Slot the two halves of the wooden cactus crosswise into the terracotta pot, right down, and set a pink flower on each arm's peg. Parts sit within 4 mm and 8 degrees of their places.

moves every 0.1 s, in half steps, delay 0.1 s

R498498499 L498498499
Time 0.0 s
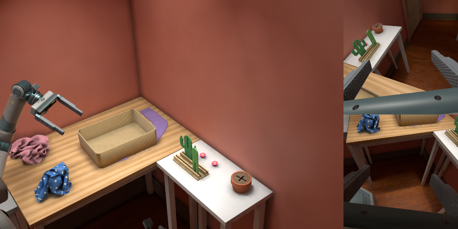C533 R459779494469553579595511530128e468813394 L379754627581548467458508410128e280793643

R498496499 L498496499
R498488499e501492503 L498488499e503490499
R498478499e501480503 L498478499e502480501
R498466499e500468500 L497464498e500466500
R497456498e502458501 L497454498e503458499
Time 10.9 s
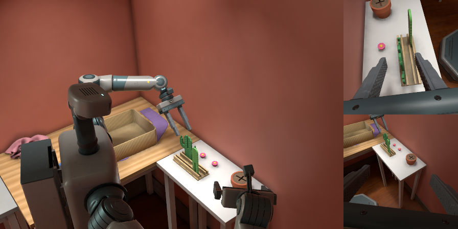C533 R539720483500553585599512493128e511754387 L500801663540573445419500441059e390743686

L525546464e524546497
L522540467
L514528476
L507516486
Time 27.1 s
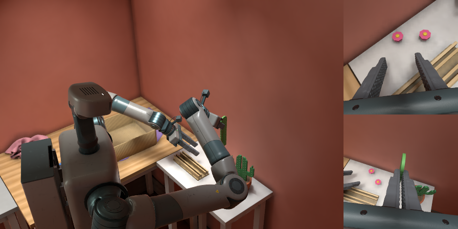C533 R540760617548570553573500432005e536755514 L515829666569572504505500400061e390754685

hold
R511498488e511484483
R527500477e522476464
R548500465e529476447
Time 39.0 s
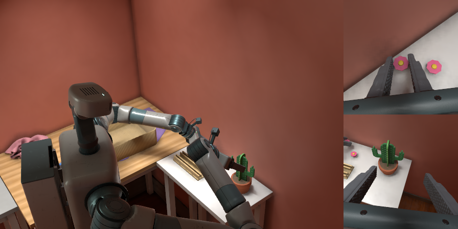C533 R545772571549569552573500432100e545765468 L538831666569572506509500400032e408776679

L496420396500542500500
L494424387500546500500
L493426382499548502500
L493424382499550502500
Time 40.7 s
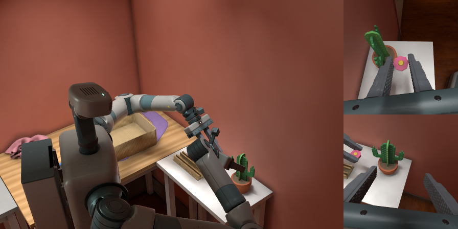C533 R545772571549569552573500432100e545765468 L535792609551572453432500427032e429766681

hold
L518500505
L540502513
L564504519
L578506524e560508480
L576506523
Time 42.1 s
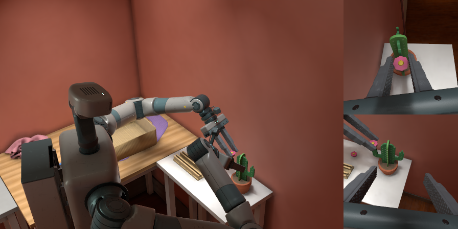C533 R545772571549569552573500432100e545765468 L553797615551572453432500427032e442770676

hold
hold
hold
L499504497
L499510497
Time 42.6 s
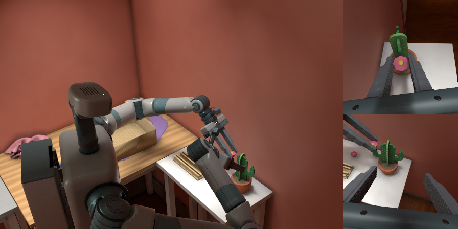C533 R545772571549569552573500432100e545765468 L553798615551572453432500427032e441770676

L498512496
L498508496500500500519
hold
hold
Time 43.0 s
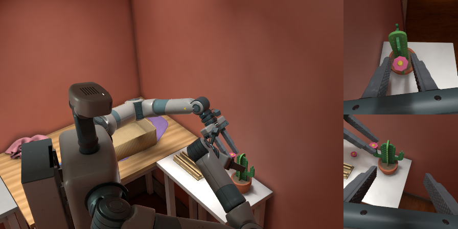C533 R545772571549570552573500432100e545765468 L553800615551572453432500427051e441771676

hold
L498496499
L493482503
L488466511500500500510
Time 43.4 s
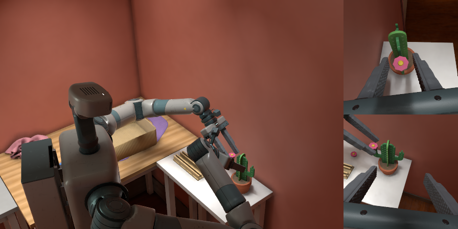C533 R545772571549569552573500432100e545765468 L553800615551572453432500427051e441771676

L474468528
L463486547500498500500
L453524565500496500500
L453556577
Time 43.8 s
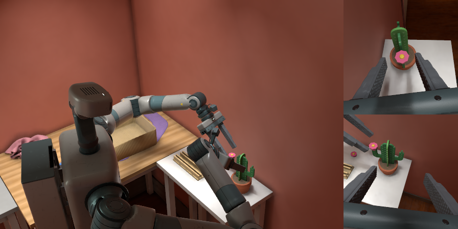C533 R545772571549569553573500432100e545765468 L549796620551572453433500426061e437768678

L449578582498494499500
L451586583498494499500
L451588583501494498500
L451588583501494498500
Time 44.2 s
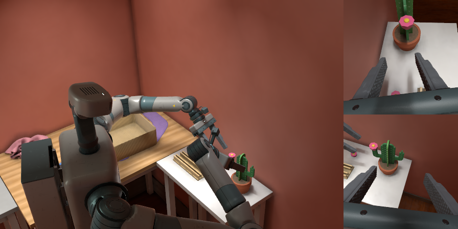C533 R545772571549569552573500432100e545765468 L541809634553571454435499424061e423768681

L451586580501494498500
L454582578500494500500
L462568563500494500500
L470550547
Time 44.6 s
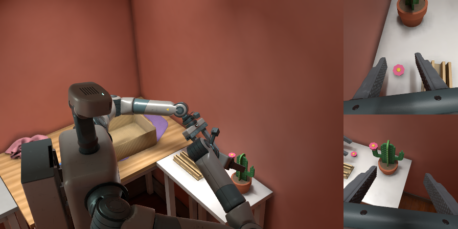C533 R545772571549569552573500432100e545765468 L533824648555571456437500422061e412768682

L482528526
L489512512
hold
hold
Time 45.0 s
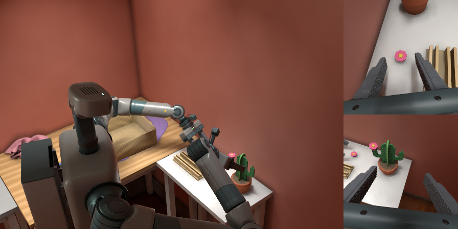C533 R545772571549569552573500432100e545765468 L530829653556571456438500421061e408769682

hold
L507508493
L515518486500500500488
L525528478
L528534476
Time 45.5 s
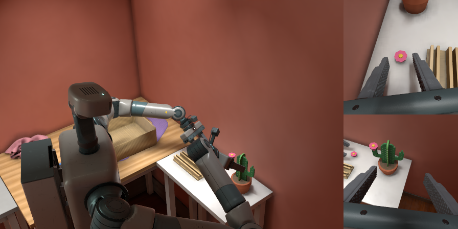C533 R545772571549569552573500432100e545765468 L531831652555571456438500421048e409770682

L528534476
L525528478
L516520484
L511512488
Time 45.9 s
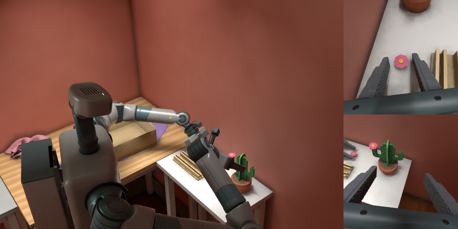C533 R545772571549570552573500432100e545765468 L536837649555571456438500421049e414775679

hold
hold
hold
L497498498500500500460
L497496498500500500460
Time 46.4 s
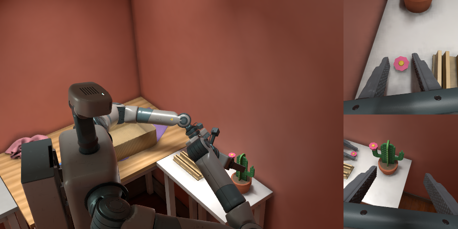C533 R545772571549569552573500432100e545765468 L537838648556571456438500421049e416777678

L498496499500500500466
L499496497
L499494497
L499478497
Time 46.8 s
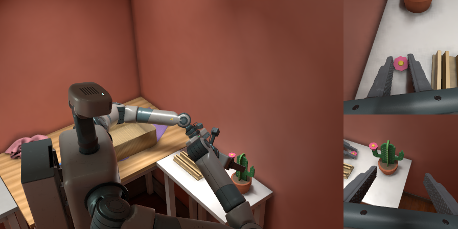C533 R545772571549569552573500432100e545765468 L537838648555571456438500421031e415777678

L501456496
L506424487
L513400477
L522384464500502500500
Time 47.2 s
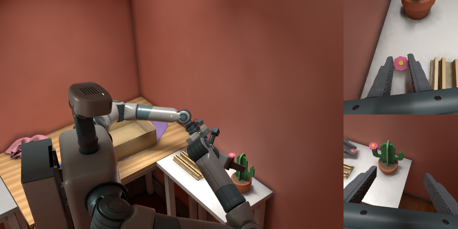C533 R545772571549569552573500432100e545765468 L538830647556571456439500421031e415774680

L530376453500504500500
L535374444
L539376439500504500500
L540380433500506500500
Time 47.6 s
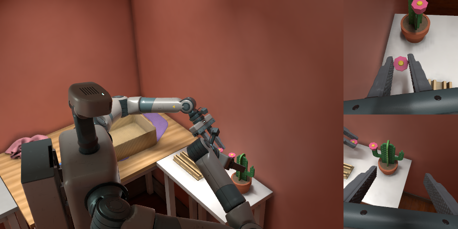C533 R545772571549569552573500432100e545765468 L543810639555571456437500422031e421769681

L543386430
L550394423501506498500
L556404414499506497500
L561422406499506497500
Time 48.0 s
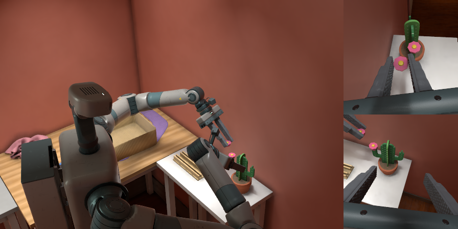C533 R545772571549569552573500432100e545765468 L551792628553571454435500424031e433766680

L563444403500506500500
L556468414500504500500
L543488433500504500500
L524498458
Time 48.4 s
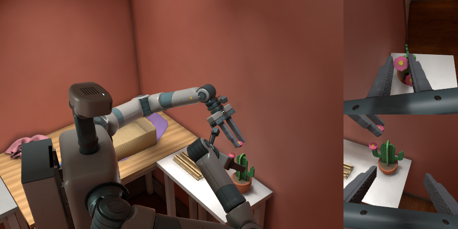C533 R546772571549569552573500432100e545765468 L561783613552571452432500426031e451765674

hold
L501498491
hold
hold
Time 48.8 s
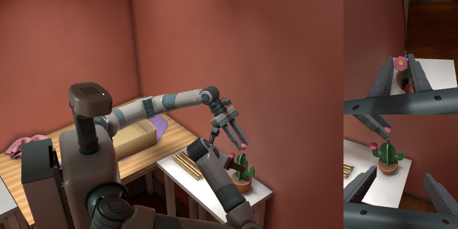C533 R545772571549569552573500432100e545765468 L564783609552571452432500427031e455766672

hold
hold
L508500484
L517504471
L529516454
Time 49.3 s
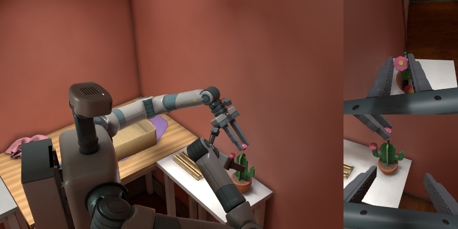C533 R545772571549569552573500432100e545765468 L565783608552571451432500427031e456766671

L535528449
L534540446
L530546453
L522544464e522518479
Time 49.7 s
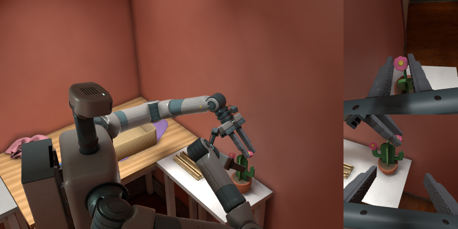C533 R546772571549570552573500432100e545765468 L570789600551571451432499427031e462769667

L514536476e513516485
L506526487
L500522493
L498514496
